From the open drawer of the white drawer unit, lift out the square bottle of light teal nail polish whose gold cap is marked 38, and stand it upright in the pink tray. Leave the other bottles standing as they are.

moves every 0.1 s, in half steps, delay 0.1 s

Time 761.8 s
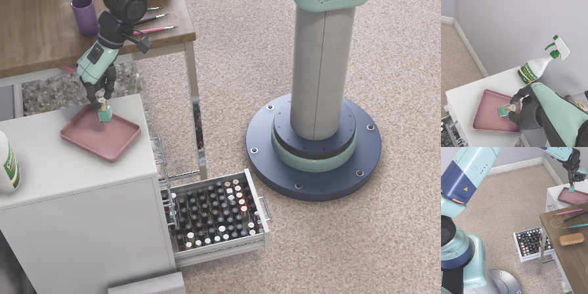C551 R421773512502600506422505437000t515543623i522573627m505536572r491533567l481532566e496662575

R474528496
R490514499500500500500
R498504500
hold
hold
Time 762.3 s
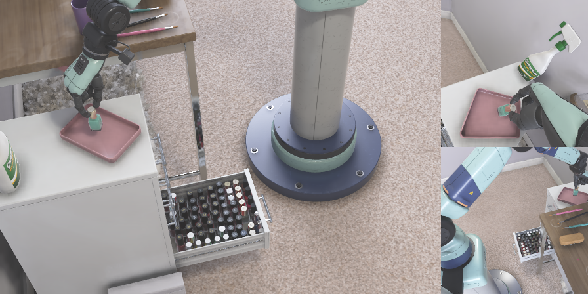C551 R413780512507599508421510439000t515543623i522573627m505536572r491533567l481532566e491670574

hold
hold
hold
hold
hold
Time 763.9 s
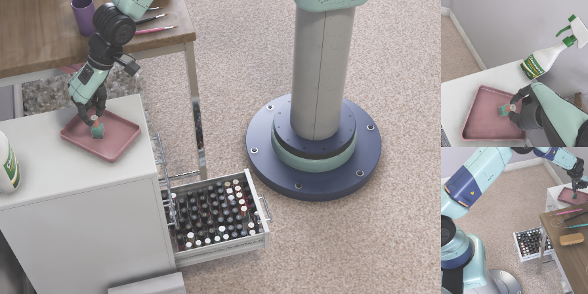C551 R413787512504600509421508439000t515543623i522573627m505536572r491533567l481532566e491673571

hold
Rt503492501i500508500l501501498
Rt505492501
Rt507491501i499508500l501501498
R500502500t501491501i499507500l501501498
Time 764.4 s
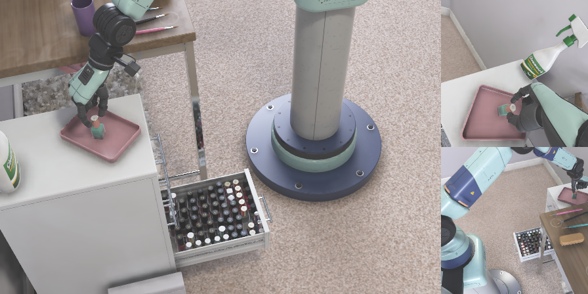C551 R413787512504600509421508439003t518539624i522578627m505536572r491533567l480533565e491673571

Rt497492500i499504499l501501498
Rt494492500i500503499
Ri500503499
Ri500504499
hold
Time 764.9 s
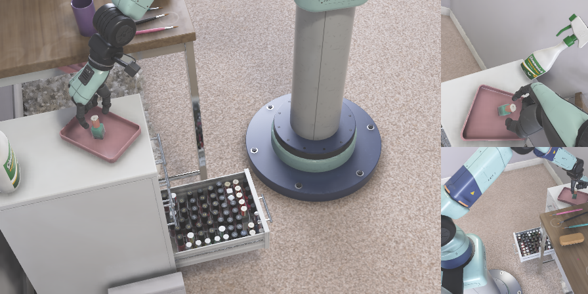C551 R413787512504600509421508439018t515527624i521585626m505536572r491533567l480534563e491673570

hold
R500484502
R502466502
R503442505498500502500
R509430507495500503500
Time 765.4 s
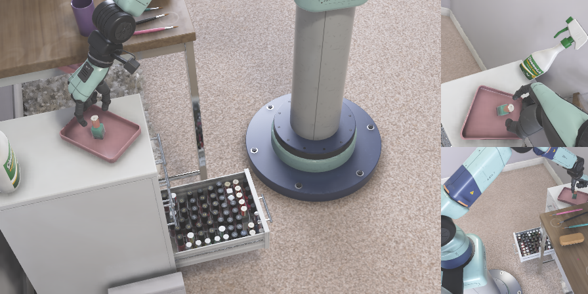C551 R413784512504600509421508439020t515526624i521588626m505536572r491533567l480534563e492672571

R518418515488500510500
R529412520483500518500
R538416528479500521500
R542428528481500522500
R540444530486500516500
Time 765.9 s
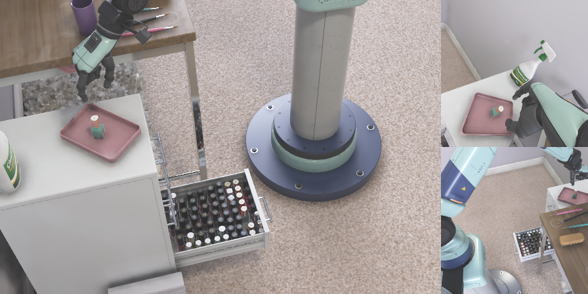C551 R417768515495600500421496439020t515526624i521588626m505536572r491533567l480534563e499657578

R535458525490500511500
R522476517
R511490508
hold
hold
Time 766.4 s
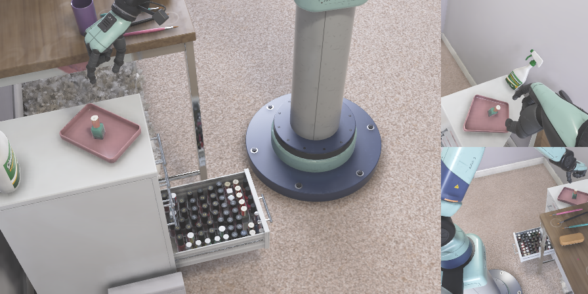C551 R423760519487599492422485440020t515526624i521588626m505536572r491533567l480534563e505647584

hold
hold
hold
hold
hold
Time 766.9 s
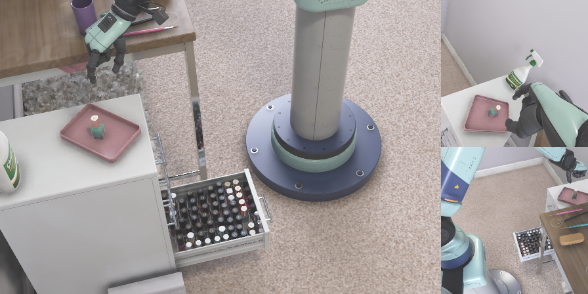C551 R424760519487599493422485440020t515526624i521588626m505536572r491533567l480534563e505647584

hold
hold
hold
hold
hold
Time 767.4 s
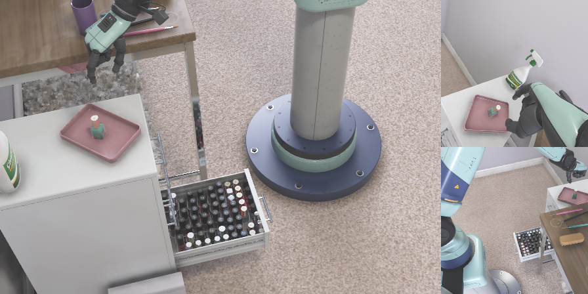C551 R424760519487599493422485440020t515526624i521588626m505536572r491533567l480534563e505647584

done
